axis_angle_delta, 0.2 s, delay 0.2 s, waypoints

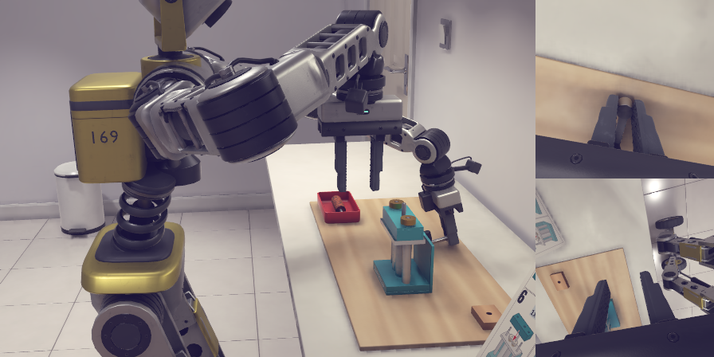R 317 -263 292, 0 0 -100, -100 1 0, 36. L 596 140 32, 25 1 -97, 0 -100 -1, 17. Base. Camera 140 -1178 581, 5 96 -29, 100 -6 -3

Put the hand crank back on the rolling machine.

right position: 0.0 0.0 0.0; rotation: 0.00 -0.56 0.83 0.5
left position: -0.4 -0.5 4.0; rotation: -0.51 0.10 -0.85 0.6; gripper: 0.0
base: -0.1 0.0 0.0
